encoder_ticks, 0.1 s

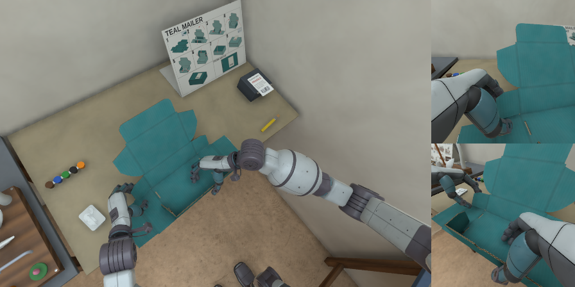R joints 26 29 -31 106 45 -69 30, 569 -59 37, -29 38 -88, 94 27 -20, 70, tips 21 12 154, 30 103 154, 6 103 154. L joints 23 35 -26 100 38 -41 44, 681 167 44, 14 -56 -82, -99 -12 -9, 47, tips 22 -24 153, 30 -92 155, 6 -92 154. Torso joints 551. Base. Camera 456 173 950, 22 -37 -90, -62 -76 16
2348,2384,1693,3250,2564,1263,2387,70,21,12,154,30,103,154,6,103,154,2306,2447,1754,3183,2478,1580,2543,47,22,-24,153,30,-92,155,6,-92,154,551,0,0,2048

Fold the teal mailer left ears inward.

2355,2378,1688,3225,2574,1253,2384,66,21,17,153,30,98,154,6,103,155,2275,2451,1768,3252,2419,1529,2579,47,22,-24,153,30,-92,155,6,-92,154,550,0,0,2048
